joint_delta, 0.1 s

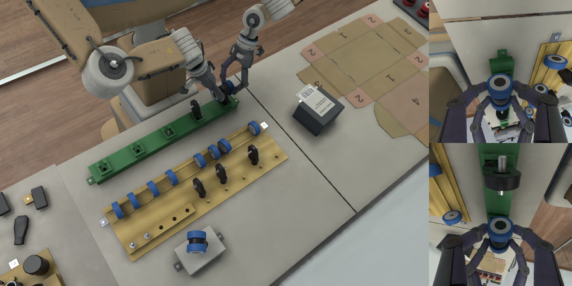R joints 62 -2 -102 93 -51 -38 -12, 269 81 76, 16 41 -90, -98 1 -17, 40, tips 0 -29 145, 0 28 146. L joints 69 39 -112 122 -38 -35 -29, 271 137 77, 16 -37 -92, 99 -1 17, 40, tips 0 28 145, 0 -29 146. Torso joints 598. Base. Camera 745 -360 942, -33 34 -88, 58 81 9

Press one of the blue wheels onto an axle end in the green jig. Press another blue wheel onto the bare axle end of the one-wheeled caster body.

R498483502480498503499485t500530488i500456478 L499480504495491493518485t500468486i500544478 B500500500
